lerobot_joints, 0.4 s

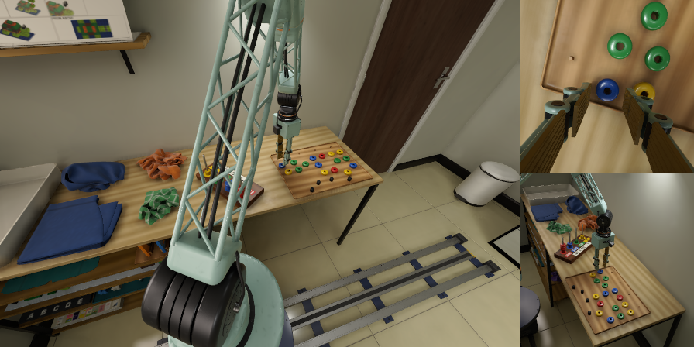R joints 126 41 108 0 31 44, -409 -598 68, 0 0 -100, -17 99 0, 50. Torso joints 54. Base. Head -108 44. Camera -45 132 727, -22 -69 -69, -95 31 0
{"j1.pos": 126.3, "j2.pos": 40.8, "j3.pos": 107.7, "j4.pos": -0.1, "j5.pos": 31.5, "j6.pos": 44.0, "grip.pos": 28, "t1.pos": 53.6, "forward.pos": 0.0, "left.pos": 0.0, "turn_left.pos": 0.0, "pan.pos": -107.9, "tilt.pos": 43.9}

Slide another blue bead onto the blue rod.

{"j1.pos": 126.3, "j2.pos": 41.6, "j3.pos": 107.9, "j4.pos": -0.1, "j5.pos": 30.5, "j6.pos": 43.9, "grip.pos": 28, "t1.pos": 53.6, "forward.pos": 0.0, "left.pos": 0.0, "turn_left.pos": 0.0, "pan.pos": -107.8, "tilt.pos": 43.9}
